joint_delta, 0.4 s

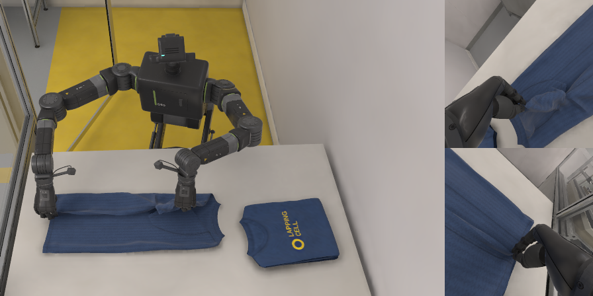R joints 99 46 -86 65 85 -60 5, 679 -333 833, -9 -3 -100, 96 25 -9, 0, tips 14 40 125, 22 50 125, 8 50 127, -13 47 121, -28 49 110. L joints 119 29 -95 73 92 -87 49, 605 155 951, -36 -3 -93, -93 -8 36, 0, tips 13 -41 125, 22 -50 126, 1 -50 126, -13 -47 122, -28 -49 109. Torso joints 169. Base. Camera 1600 350 2465, -65 -4 -76, -15 99 8

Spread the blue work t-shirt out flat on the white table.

R501488500475507487484501t505535482i496481490m497487493r500500500l500500500 L449462497395494521437501t506464481i497520490m503511494r500500500l500500500 B500500500
